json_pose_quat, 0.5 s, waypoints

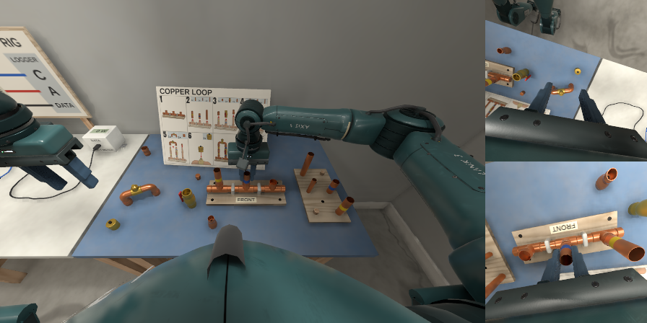R 431 -41 96, -6 2 -100, 3 100 2, 21. L 328 319 237, 1 0 -100, 0 100 0, 52. Base. Head -4 46. Camera 110 -6 501, 69 -5 -72, -7 -100 0
{"right": {"position": [0.431, -0.041, 0.096], "rotation": [0.028, -0.013, -0.999, -0.012], "gripper": 0.021}, "left": {"position": [0.328, 0.319, 0.237], "rotation": [0.003, 0.001, 1.000, 0.001], "gripper": 0.052}, "base": [0.000, 0.000, 0.000], "head": [-0.069, 0.803]}

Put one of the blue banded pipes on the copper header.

{"right": {"position": [0.432, -0.041, 0.096], "gripper": 0.038}, "left": {"position": [0.329, 0.319, 0.238]}, "head": [-0.070, 0.803]}
